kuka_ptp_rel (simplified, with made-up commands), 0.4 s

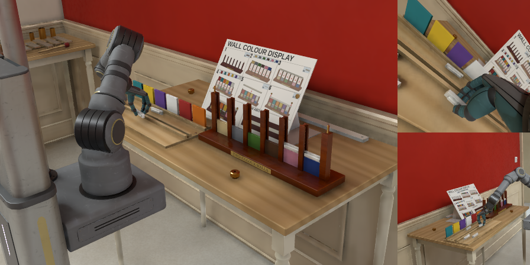R joints -30 46 41 88 -74 66 109, 404 387 831, 0 -1 -100, 98 -18 0, 12, tips 13 26 104, 19 50 105, 4 51 105. Torso joints 469. Base. Camera -419 -1017 1461, 56 72 -41, 78 -63 -5

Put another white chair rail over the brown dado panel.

PTP_REL {A1 16.74, A2 -16.90, A3 3.62, A4 11.03, A5 9.01, A6 -6.96, A7 -14.28}
GRIP(0.1)
